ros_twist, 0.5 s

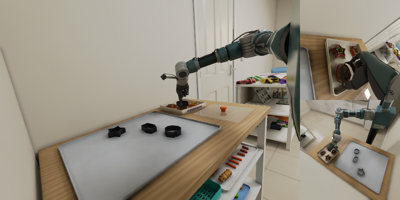R 568 -455 925, 0 1 -100, 52 -85 -1, 46, tips 15 5 124, 15 87 125, 6 45 63, -11 42 56, -22 42 51. Base. Camera 128 314 1147, 65 -73 -21, -75 -65 -12

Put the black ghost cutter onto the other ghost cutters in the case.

twist: {linear: {x: 0.000, y: 0.000, z: -0.008}, angular: {x: 0.00, y: 0.00, z: -0.01}}
gripper: {position: 0.031}
thumb: {thumb_x: 0.000, thumb_y: 0.000, thumb_z: 0.000}
index: {index_x: 0.000, index_y: 0.000, index_z: 0.000}
middle: {middle_x: 0.000, middle_y: 0.000, middle_z: 0.000}
ring: {ring_x: 0.000, ring_y: 0.000, ring_z: 0.000}
little: {little_x: 0.000, little_y: 0.000, little_z: 0.000}
cmd_vel: {linear: {x: 0.000, y: 0.000}, angular: {z: 0.000}}
